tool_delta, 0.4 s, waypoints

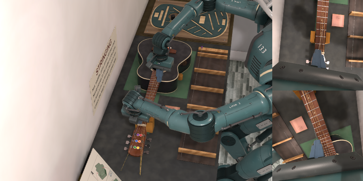R 79 1254 1408, -2 100 -3, -93 -1 38, 0. L -12 1270 1167, 11 93 36, 93 2 -35, 0. Base. Camera 2086, -1 69 73, 100 2 0

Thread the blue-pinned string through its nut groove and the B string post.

R505500500500500500501 L495500500 B500500500
